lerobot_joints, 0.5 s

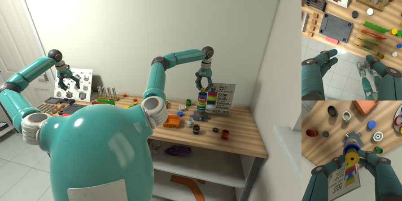R joints 120 37 101 77 72 94 63, 377 -619 233, 0 -1 -100, 88 47 0, 27, tips 0 -23 145, 12 21 147, -12 22 146. L joints 103 69 -56 91 -86 99 -52, 545 245 284, 25 -5 -97, -16 -99 1, 70, tips 0 44 145, 12 -43 146, -12 -43 146. Torso joints 458. Base. Camera -528 -148 708, 87 -11 -49, -16 -99 -6
{"right_j1.pos": 119.9, "right_j2.pos": 37.0, "right_j3.pos": 100.9, "right_j4.pos": 76.8, "right_j5.pos": 71.6, "right_j6.pos": 94.3, "right_j7.pos": 63.3, "right_grip.pos": 21, "right_thumb_x.pos": 0.0, "right_thumb_y.pos": -22.6, "right_thumb_z.pos": 145.3, "right_index_x.pos": 11.5, "right_index_y.pos": 21.0, "right_index_z.pos": 146.5, "right_middle_x.pos": -11.5, "right_middle_y.pos": 21.8, "right_middle_z.pos": 146.4, "left_j1.pos": 102.6, "left_j2.pos": 69.3, "left_j3.pos": -56.0, "left_j4.pos": 91.4, "left_j5.pos": -86.3, "left_j6.pos": 99.2, "left_j7.pos": -52.4, "left_grip.pos": 55, "left_thumb_x.pos": 0.0, "left_thumb_y.pos": 44.0, "left_thumb_z.pos": 145.5, "left_index_x.pos": 11.5, "left_index_y.pos": -42.6, "left_index_z.pos": 146.4, "left_middle_x.pos": -11.5, "left_middle_y.pos": -42.8, "left_middle_z.pos": 146.3, "t1.pos": 458.3, "forward.pos": 0.0, "left.pos": 0.0, "turn_left.pos": 0.0}

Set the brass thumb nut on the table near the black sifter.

{"right_j1.pos": 124.9, "right_j2.pos": 38.4, "right_j3.pos": 106.3, "right_j4.pos": 75.9, "right_j5.pos": 65.0, "right_j6.pos": 89.3, "right_j7.pos": 5.4, "right_grip.pos": 10, "right_thumb_x.pos": 0.0, "right_thumb_y.pos": -7.8, "right_thumb_z.pos": 140.0, "right_index_x.pos": 11.5, "right_index_y.pos": 9.7, "right_index_z.pos": 142.9, "right_middle_x.pos": -11.5, "right_middle_y.pos": 9.8, "right_middle_z.pos": 142.7, "left_j1.pos": 102.5, "left_j2.pos": 69.3, "left_j3.pos": -56.0, "left_j4.pos": 91.3, "left_j5.pos": -86.3, "left_j6.pos": 99.1, "left_j7.pos": -52.5, "left_grip.pos": 56, "left_thumb_x.pos": 0.0, "left_thumb_y.pos": 43.7, "left_thumb_z.pos": 145.6, "left_index_x.pos": 11.5, "left_index_y.pos": -42.1, "left_index_z.pos": 146.4, "left_middle_x.pos": -11.5, "left_middle_y.pos": -42.3, "left_middle_z.pos": 146.4, "t1.pos": 458.7, "forward.pos": 0.0, "left.pos": -0.1, "turn_left.pos": 0.0}
